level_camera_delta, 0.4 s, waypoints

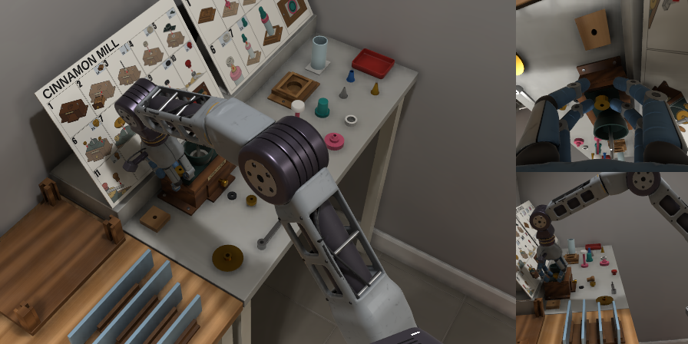R -181 1100 955, 15 98 15, -69 0 72, 33, tips 18 -25 147, 18 24 147, -18 20 146, -18 -20 146. Camera 1194, 0 75 66, 100 -1 0

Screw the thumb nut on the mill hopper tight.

R515500495500394499501t500500500i500501500m500500499r500500500
